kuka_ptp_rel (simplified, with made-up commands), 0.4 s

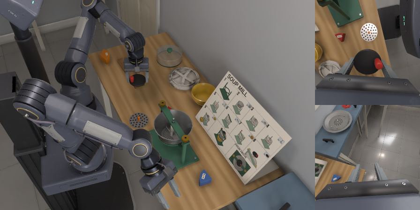R joints 45 -17 13 121 136 -38 50, 308 -490 305, 29 -50 -82, -86 -51 0, 42. L joints 46 44 86 120 121 -85 -40, 355 164 205, 0 1 -100, -97 26 0, 78. Torso joints 538. Base. Camera 152 -863 1225, 19 63 -76, 96 -28 0

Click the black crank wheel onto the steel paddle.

R: PTP_REL {A1 -0.03, A2 -0.03, A3 -0.01, A4 -0.04, A5 0.05, A6 -0.06, A7 -0.06}
L: PTP_REL {A1 -13.98, A2 -2.32, A3 -5.17, A4 -4.05, A5 4.79, A6 0.55, A7 22.65}
L: GRIP(68.4)
